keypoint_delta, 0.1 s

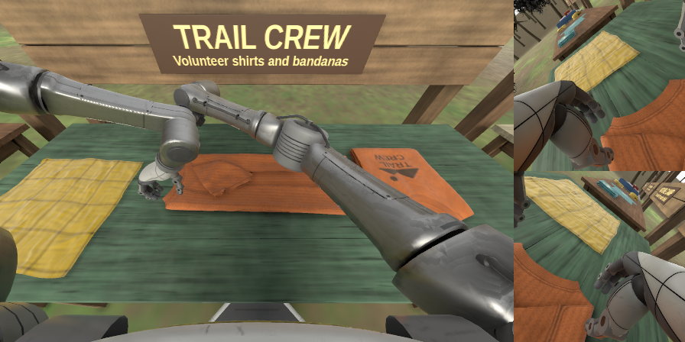R -269 448 523, 0 100 0, -100 0 0, 50, tips 13 18 134, 25 84 135, 6 84 135, -11 84 131. L -276 448 318, 0 100 0, 100 0 0, 50, tips 13 -18 134, 25 -83 136, 7 -84 136, -11 -85 131. Base. Head 0 48. Camera 1320, 0 75 67, 100 0 0

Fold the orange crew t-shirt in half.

R501501500504501499495501499t500500500i500500500m500500500r500500500 L501502500504500500495500500t500500500i500500500m500501500r500500500 B500500500 E500500
